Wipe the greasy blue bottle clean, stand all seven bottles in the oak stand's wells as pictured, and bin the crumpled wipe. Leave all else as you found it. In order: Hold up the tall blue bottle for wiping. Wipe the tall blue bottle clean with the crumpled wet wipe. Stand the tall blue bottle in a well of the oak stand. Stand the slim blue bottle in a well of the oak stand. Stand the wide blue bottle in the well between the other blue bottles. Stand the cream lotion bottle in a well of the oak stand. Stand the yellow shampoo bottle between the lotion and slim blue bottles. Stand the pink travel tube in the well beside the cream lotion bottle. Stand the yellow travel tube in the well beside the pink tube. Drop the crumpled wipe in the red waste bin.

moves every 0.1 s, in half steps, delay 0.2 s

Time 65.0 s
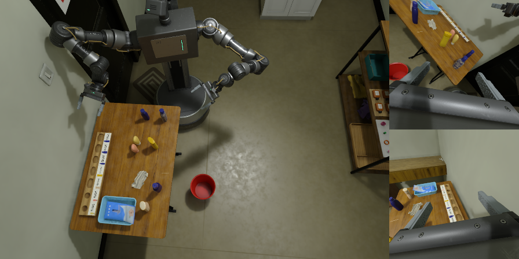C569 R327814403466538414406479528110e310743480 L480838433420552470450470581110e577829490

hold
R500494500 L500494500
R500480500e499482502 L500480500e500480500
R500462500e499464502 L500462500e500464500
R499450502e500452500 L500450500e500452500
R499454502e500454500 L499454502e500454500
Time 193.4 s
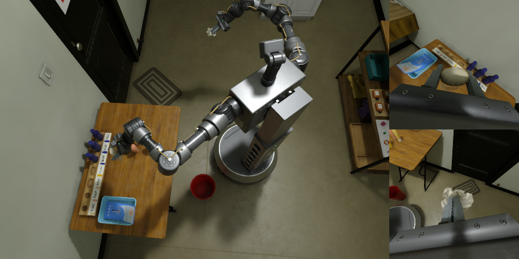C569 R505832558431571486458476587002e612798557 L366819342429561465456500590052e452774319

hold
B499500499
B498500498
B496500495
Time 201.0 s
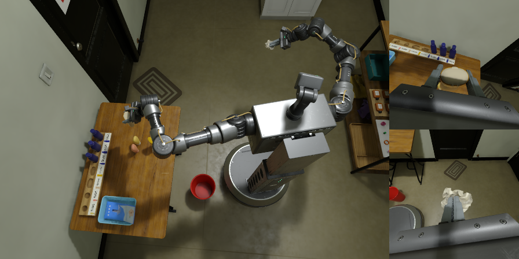C569 R599832528432571519502476597002e695798479 L378819397421561501501500600052e445774338

B486501483
B485501483
B485501482
B486501483
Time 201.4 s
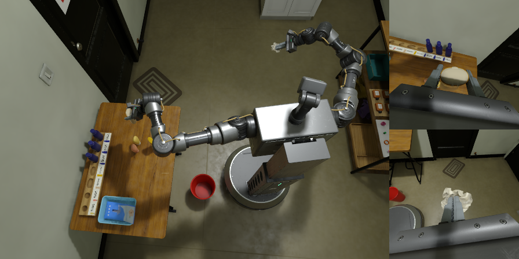C569 R609832522433571522507476597002e701798469 L381819403421561505506500600052e444774340

B485501482
B485501481
B485501481
B485501481
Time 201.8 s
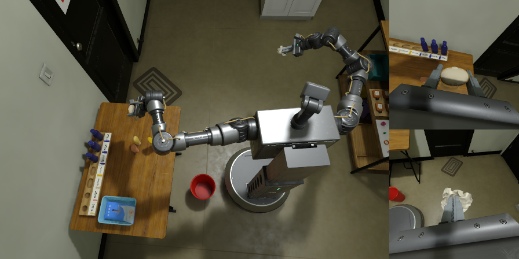C569 R618832515434571526512476596002e707798457 L384819408421561509512500599052e444774342

B484501481
L502500501 B484501480
B483501480
R503500499 B483501480
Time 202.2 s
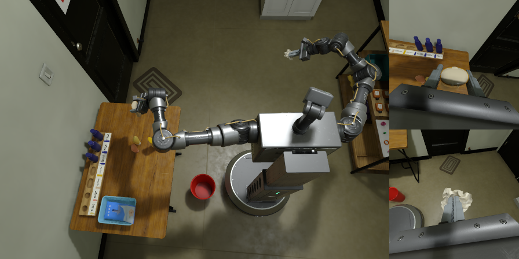C569 R628832507436571530518476595002e714798444 L388819415422561514518500598052e444774345

B483501480
B484501481
B483501480
B483501480
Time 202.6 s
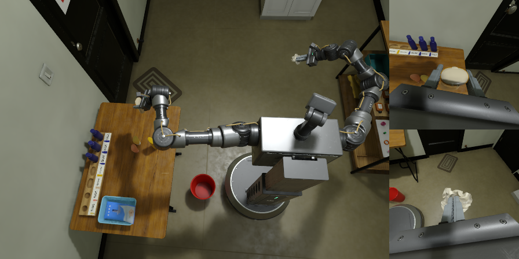C569 R637832499438571533523476594002e720798430 L393819420423561518523500597052e444774348

B482501480
B483501481
B482501479
B482500480
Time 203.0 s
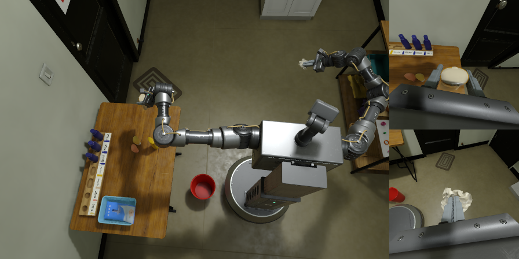C569 R648832488440571538530476592002e724798415 L398819427424561524530500595052e445774351

B482500480
B482500480
B482500478
B482500478
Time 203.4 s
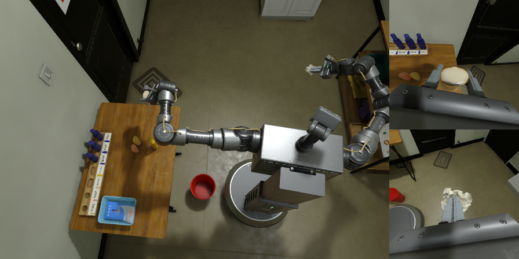C569 R657832477443571541536476590002e729798399 L404819432426561529536500593052e445774354

B482500478
B482500478
B481500477
B481501477
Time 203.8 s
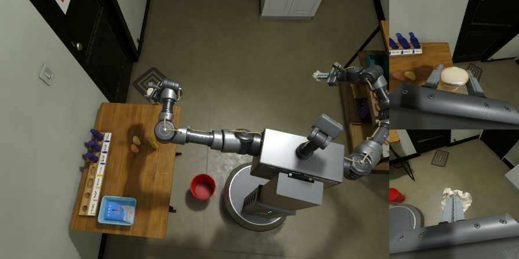C569 R665832466446571545542476588002e732798383 L410819438428561533542500591052e446774356

B481501476
B482501477
B482500478
L499500502 B481500478
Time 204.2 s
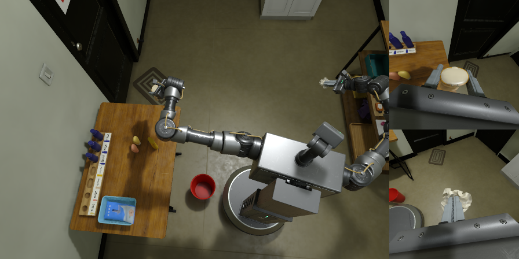C569 R674832453449571549548476585002e734798366 L417819443431561539549500587052e447774360

B481501476
B481501475
B481501477
B481500478
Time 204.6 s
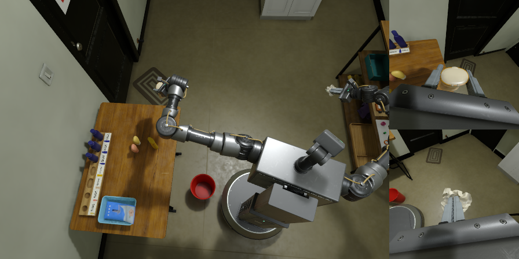C569 R680832440452571552553476581002e735798349 L423819448434561543554500584052e448774362

B481500478
B481500477
B481501476
B481501475
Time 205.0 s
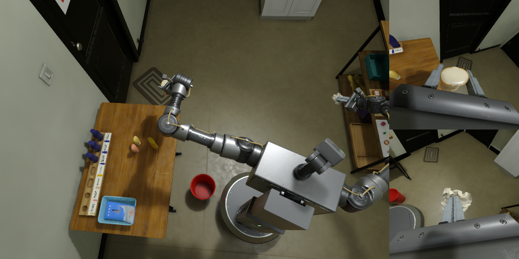C569 R686832426456571555559476577002e734798332 L430819452437561548560500580052e449774365

B482501476
B482500478
B481501478
B481501477
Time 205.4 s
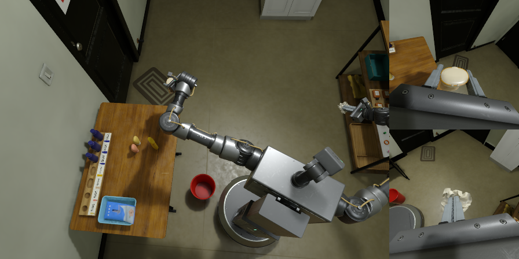C569 R692832412460571559564476573002e733798314 L439818456440561552566500576052e451774368

B482501477
B482501478
B482501477
B482501478
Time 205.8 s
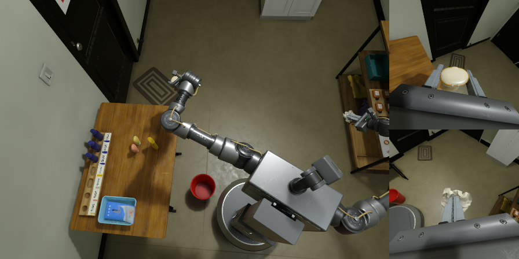C569 R696832398464571561569476568002e730798298 L446819459444561556570500571052e453774370

B482500479
B482500479
B482500478
B482500477
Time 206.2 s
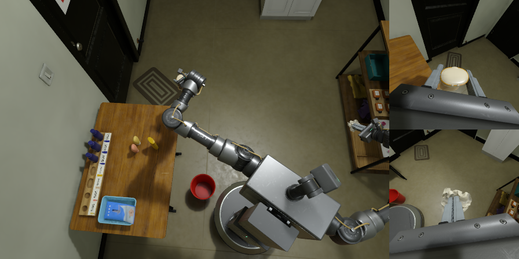C569 R699832384468571563573476564002e727798281 L454819462448561560575500566052e454774373

B483500478
B483500479
B483501478
B483501478
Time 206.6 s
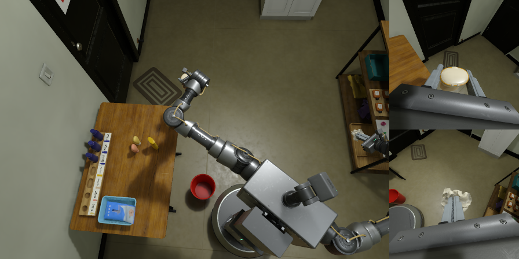C569 R701832372472571565577476559002e722798266 L461819463451561562579500562052e456774375

B483501478
B483500480
B483500480
B484500479
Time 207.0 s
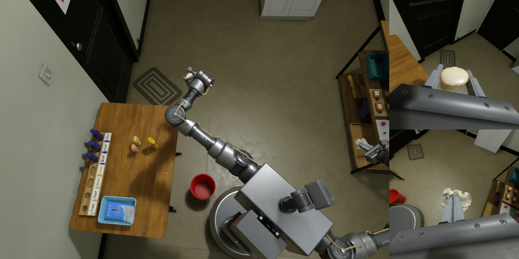C569 R703832357477571567581476554002e717798252 L469819465456561566583500556052e458774377

B484501478
B484501479
B485501481
B485500482
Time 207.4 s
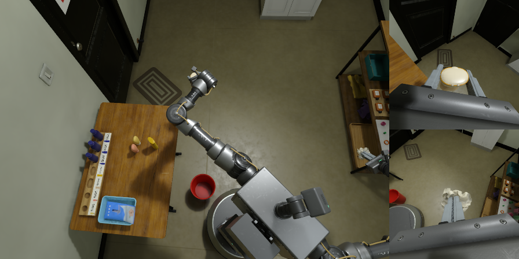C569 R703832346480571568583476549002e711798238 L475819466459561568586500552052e460774378

R498500504 L496500498 B485501481
L498500499 B485501481
R501498498 B486501481
R501500498 B486501483
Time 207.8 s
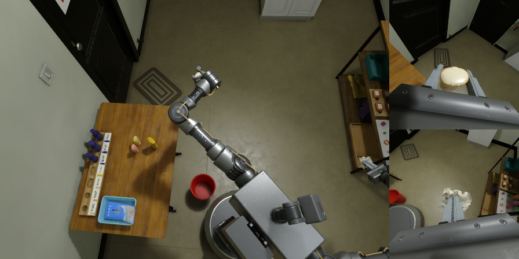C569 R702832332485571569586476544002e704798226 L483819466464561570589500546052e462774380

R500500500 L500500500 B486501483
B486501483
B487500484
B487500483
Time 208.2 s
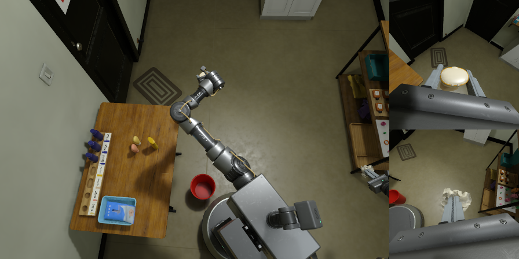C569 R702832320488571570589476539002e698798214 L490819466468561572591500541052e464774381

B487500483
B487501483
B488500485
B488500485
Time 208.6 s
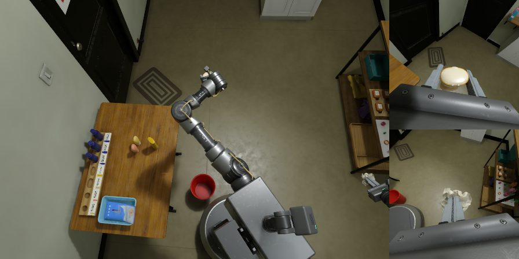C569 R700832310492571570591476535002e691798204 L496819466471561574593500537052e466774382

B489500486
B489501484
B489500486
B489500486
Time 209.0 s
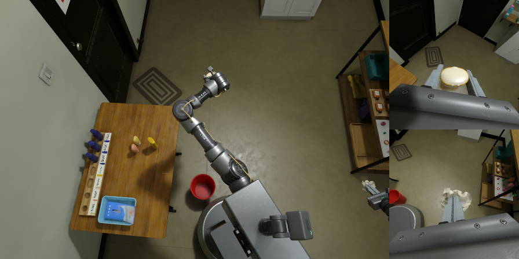C569 R698832301495571571592476531002e685798196 L501819465474561575595500533052e467774383

B490500488
B490500487
B490500487
B491500487
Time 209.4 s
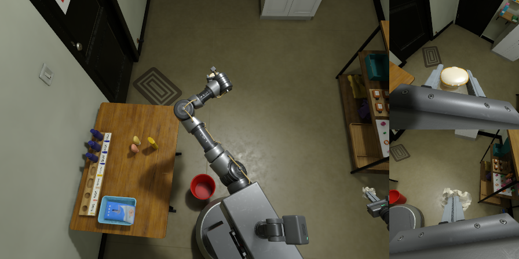C569 R697832294497571571593476528002e679798188 L505818465477561576596500529052e469774384

B492500488
B492500489
B492500489
B492500490
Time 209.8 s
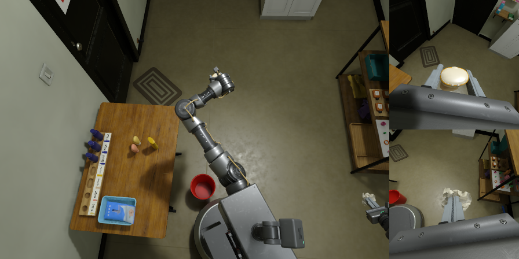C569 R695832285500571571594476524002e673798182 L510818464480561577597500525052e470774384

B492500490
B493500491
B494500492
B494500492
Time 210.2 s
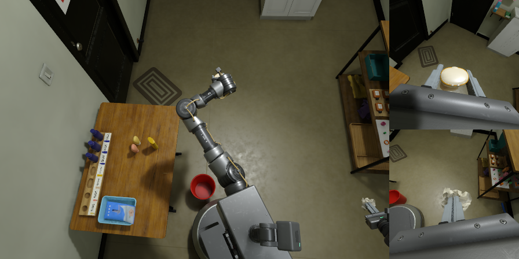C569 R693832279502571571595476521002e668798176 L513819463482561577597500523052e471774385

B494500492
B495500492
B495500494
B495500494
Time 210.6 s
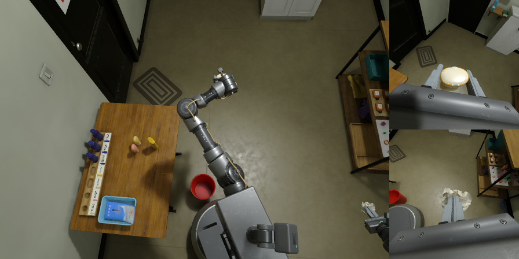C569 R691832275504571571595476519002e665798172 L516819463484561577598500520052e472774385

B496500494
B497500495
B497500496
B497500496
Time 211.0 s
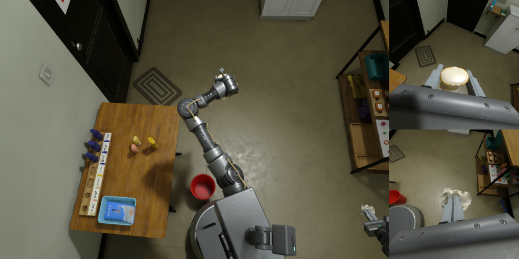C569 R690832271505571571595476517002e662798169 L518819462485561578598500519052e473774385

B497500496
B497500497
B498500498
B499500498
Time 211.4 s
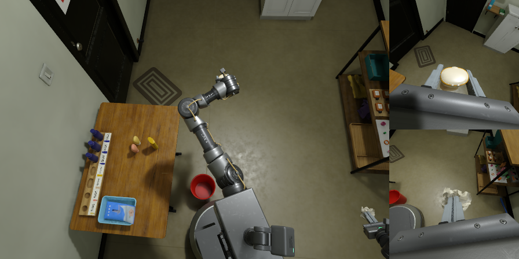C569 R689832269506571570596476516002e660798167 L519819462486561578598500518052e474774386

hold
hold
B500500502
B500500508
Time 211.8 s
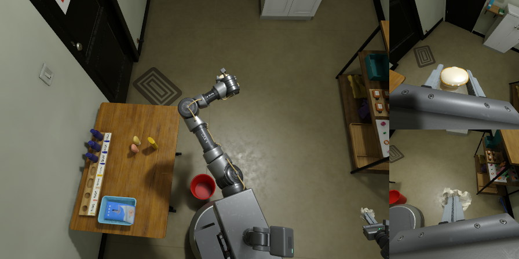C569 R689832268506571570596476516002e659798166 L520819462487561578599500517052e474774386

B500500517
B500500527
R498500504 L496500500 B500500535
L496500500 B500500544
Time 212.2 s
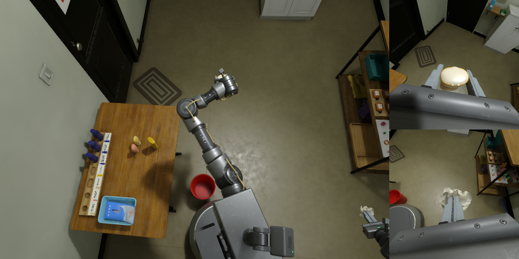C569 R688832271505571571595476518002e660798169 L516818462485561578598500519052e471774385

L496500500 B500500552
R499498502 B500500559
L498500499 B500500565
L498500499 B500500571
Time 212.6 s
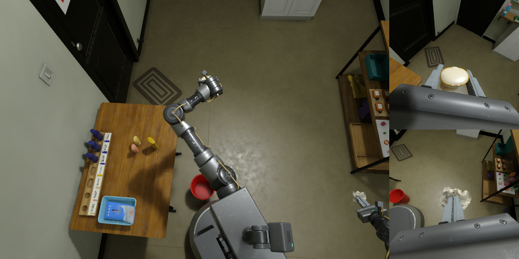C569 R683832291496571571593476529002e668798186 L488819459476561575595500531052e453774377

B500501576
R498500499 B499501580
L498498499 B499501583
R498500499 B500501585
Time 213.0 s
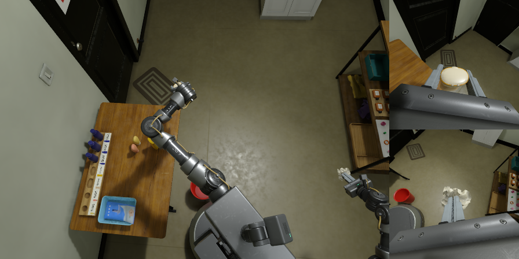C569 R672832317484571569586476544002e675798215 L451819449463561570588500547052e427774359

B500501586
R499500502500498500500 L501500498 B500501587
R500500500 B499501586
B500501585
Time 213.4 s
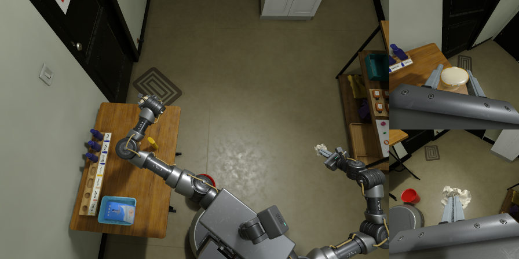C569 R645832353466571562571476566002e676798252 L397819421446561558573500569052e401774331

B500501581
B500501576
B499501573
L502498501 B499501567
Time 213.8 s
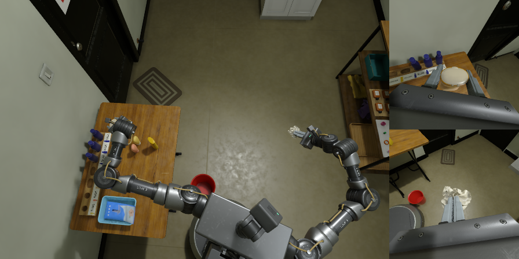C569 R614832378452571552553476582002e669798287 L357819384434561543554500584052e382774298

B499501560
L502498501 B499501553
R503500499 B499501545
R504500500 L504498502 B500501537
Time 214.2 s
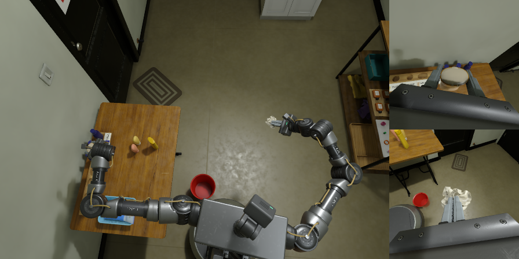C569 R585832392443571542536476590002e656798314 L332819348427561529537500593052e373774269

B500501528
R503500499 L501500503 B500501519
R503500499 L501500503 B499501510
L503498503
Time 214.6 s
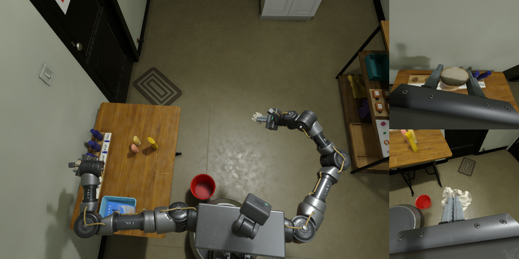C569 R568832398438571535525476594002e647798328 L321819326424561521526500597052e371774252

R504500500
R503500499
hold
hold
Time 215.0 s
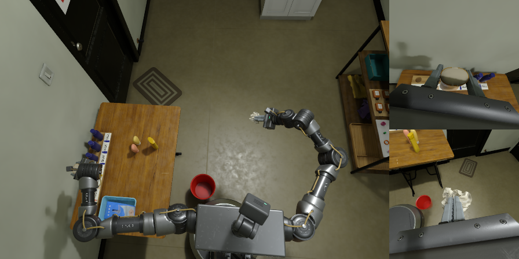C569 R565832398438571534524476594002e646798330 L320819323423561520524500597052e371774250

hold
hold
L500514496e503490495 B500500500
L497534492e506478487
L495558487e508470488
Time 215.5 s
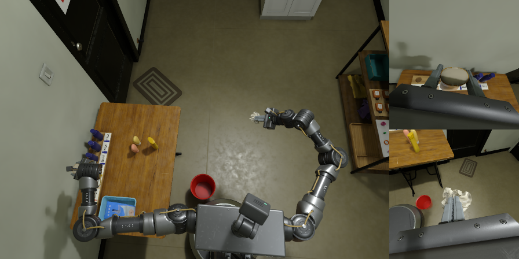C569 R565832398438571534524476594002e646798330 L320819322423561519524500597052e371774249

L494576484e505480494
L494592484
L493602486
L493606486500498500500
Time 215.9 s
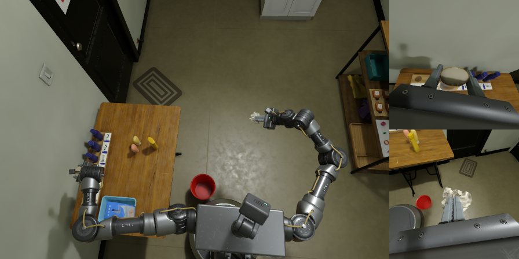C569 R565832398438571534524476594002e646798330 L319827321423561519524500597052e372770248

L496608485
L496608485
L496604485
L497596488
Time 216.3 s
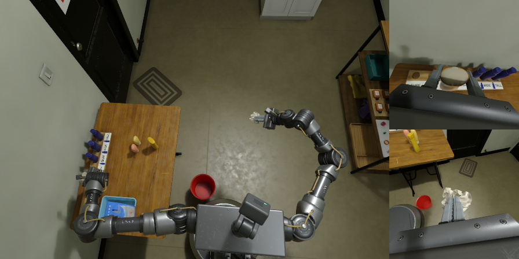C569 R565832398438571534524476594002e646798330 L317847318423561518523500597052e371773251

L496582489
L499560493
L500540496
L501520498
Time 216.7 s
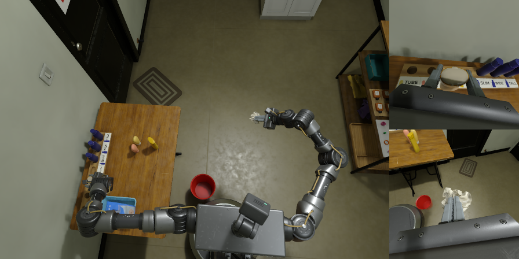C569 R565832398438571534524476594002e646798330 L316869315423561518523500597052e369779257

L501510498
hold
hold
hold
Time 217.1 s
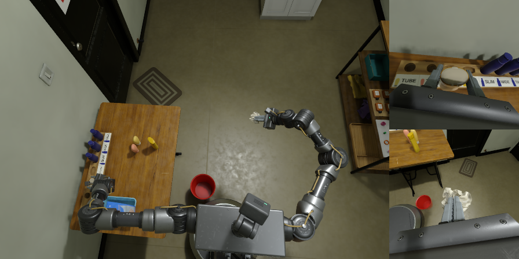C569 R565832398438571534524476594002e646798330 L316875314423561518523500597052e369782259

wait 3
L482500505
L463502509
L439502513
L429504516
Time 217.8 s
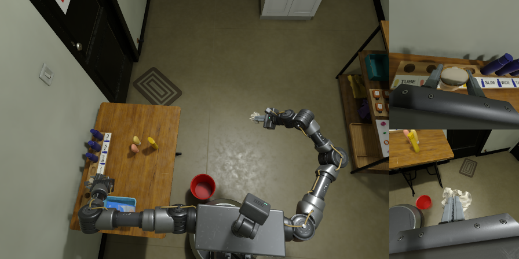C569 R565832398438571534524476594002e646798330 L314875315423561518523500597052e369782259

L433508515
L448514513500500500500
L468524507
L486532502
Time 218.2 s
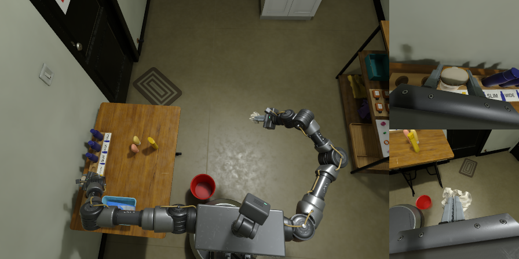C569 R565832398438571534524476594002e646798330 L301877318423561518523500597052e369785263

L498534499
L500532500
L500528500
L503524499
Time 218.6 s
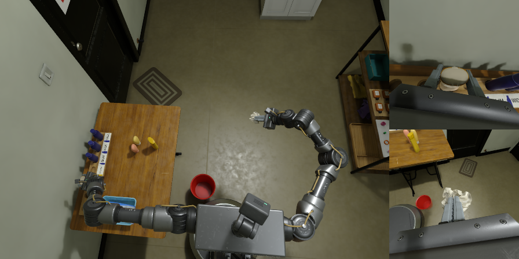C569 R565832398438571534524476594002e646798330 L298883319423561518523500597052e369791266

L503514499
hold
hold
L500502500498500499513
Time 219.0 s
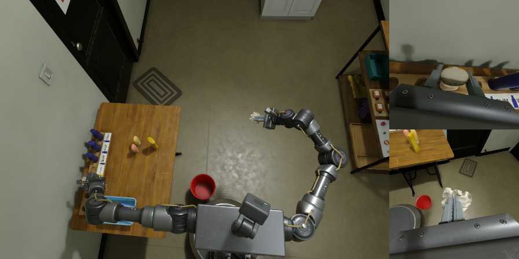C569 R565832398438571534524476594002e646798330 L298887319423561518523500597052e369794268

hold
hold
hold
hold
L500498500
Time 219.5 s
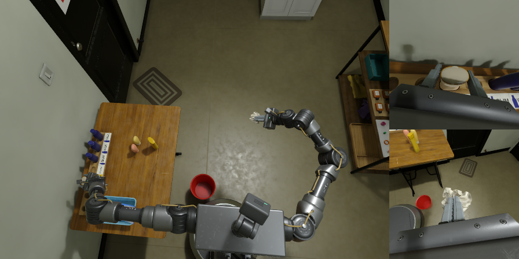C569 R565832398438571534524476594002e646798330 L298887319423561518523500597065e369794269

hold
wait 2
L508484497
L520466496
L535448501502510501500
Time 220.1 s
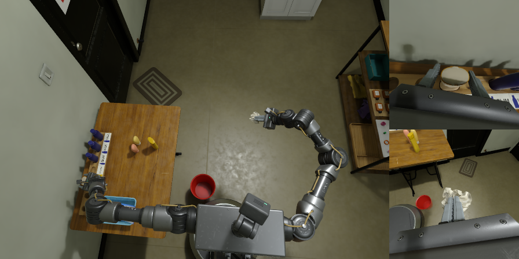C569 R565832398438571534524476594002e646798330 L298887319423561518523501597065e369794269

L547446508500520500500
L559452521500534500500e503446451
L570464535500544500516
L578476545501552498500
